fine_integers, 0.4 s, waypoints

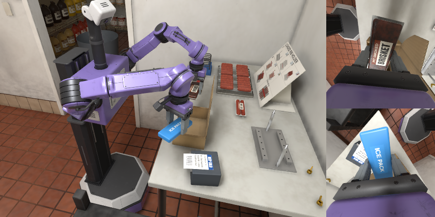R 517 -280 216, 0 0 -100, -90 44 0, 57. L 523 66 173, -1 0 -100, 100 -4 -1, 57. Base. Camera 642 -905 774, -22 77 -60, 96 28 1
51651,-27977,21618,-16594,26666,37,5728,52293,6616,17309,-22611,-21695,32,5748,0,0,0

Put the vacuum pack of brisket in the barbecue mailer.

53082,-28781,19595,-22708,21715,73,4724,54522,-4338,9714,-21663,-22787,22,4754,5,0,-3
